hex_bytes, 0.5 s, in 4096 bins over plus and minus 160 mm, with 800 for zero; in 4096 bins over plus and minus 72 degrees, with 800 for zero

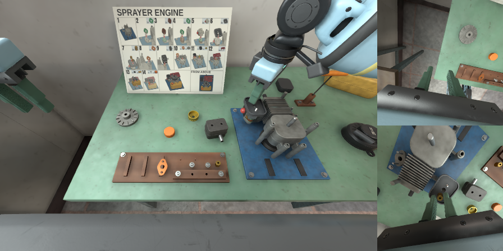R 197 285 307, 0 100 0, -68 0 -74, 18. L -319 211 202, 0 100 0, 100 0 0, 36. Base. Head 0 54. Camera 399, 0 81 58, 100 0 0

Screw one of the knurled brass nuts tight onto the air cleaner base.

8008008008008008A3FFF800800800800800800AD0800800800800800
